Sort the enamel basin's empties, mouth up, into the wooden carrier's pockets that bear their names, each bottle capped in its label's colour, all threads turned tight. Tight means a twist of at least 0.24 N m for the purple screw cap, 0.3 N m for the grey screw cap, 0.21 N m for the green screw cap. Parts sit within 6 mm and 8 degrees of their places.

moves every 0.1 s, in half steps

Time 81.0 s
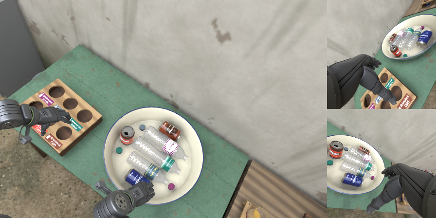C559 R513705282500600500581500558081t513490603i518589604m503590605r489590602l476588586e514646196 L437706339500600500419500442080t513510603i518411604m503410605r489410602l476412586e354681292

R501498496 L500498498
B502503502
B506511509
R498500500 B511522518
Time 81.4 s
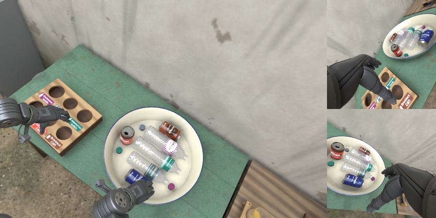C559 R512704285500600500581500559081t513490603i518589604m503590605r489590602l476588586e514646198 L435705341500600500420500441080t513510603i518411604m503410605r489410602l476412586e353681294

L497502504 B517533527
B522543534
B526551540
B529557545
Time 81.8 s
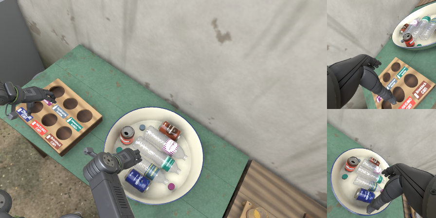C559 R499705314500600500574500567081t513490603i518589604m503590605r489590602l476588586e511646224 L417706362500600500426500433080t513510603i518411604m503410605r489410602l476412586e342681304

B530561548
B530563550
B530562549
B529558547
